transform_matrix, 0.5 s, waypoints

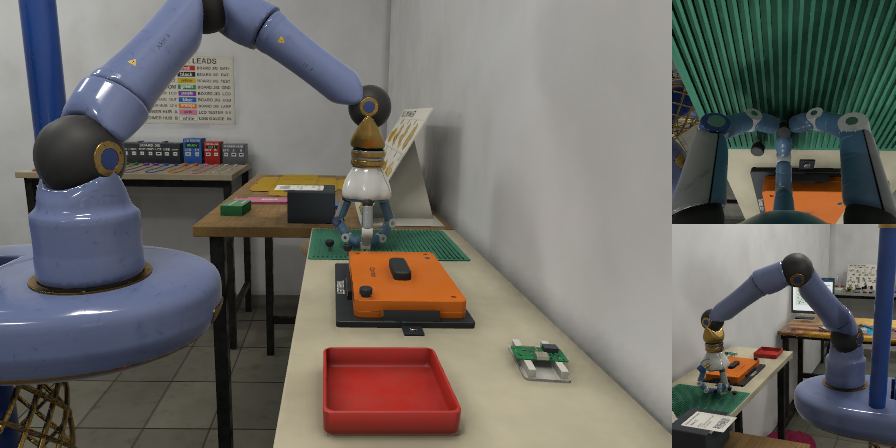R 462 196 810, -1 0 -100, 87 -50 -1, 13, tips 0 -15 132, 13 7 132, -12 6 132. Base. Camera 398 -673 1047, 1 98 -22, 100 -1 1
matrix: 0.501 0.865 -0.013 0.462 0.865 -0.501 0.000 0.196 -0.006 -0.011 -1.000 0.810; gripper: 0.013; thumb: 0.000 -0.015 0.132; index: 0.013 0.007 0.132; middle: -0.012 0.006 0.132
base: 0.000 0.000 0.000

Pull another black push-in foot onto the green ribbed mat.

matrix: 0.501 0.865 -0.013 0.462 0.866 -0.501 0.000 0.196 -0.007 -0.011 -1.000 0.809; gripper: 0.020; thumb: 0.000 -0.018 0.132; index: 0.015 0.009 0.133; middle: -0.016 0.009 0.133
